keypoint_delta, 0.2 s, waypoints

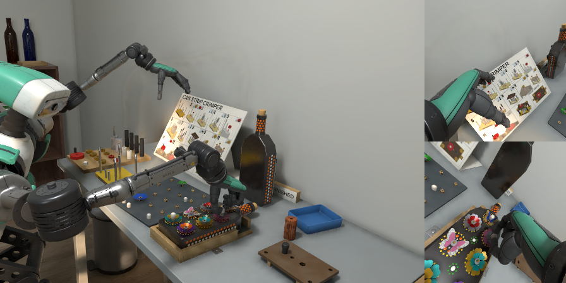R 52 482 903, 0 100 0, 67 0 74, 2, tips 17 34 106, 18 57 108, 7 44 68, -10 41 61, -22 40 55. L -139 259 1438, 28 93 -23, -92 19 -34, 96, tips 15 12 123, 21 -106 124, 4 -106 125, -13 -107 122, -28 -104 102. Base. Camera 555, 1 30 95, 100 -4 0

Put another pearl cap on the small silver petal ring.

R499501501503500504497500497t501502499i500497499m500500500r500500500l500500500 L500500500 B500500500
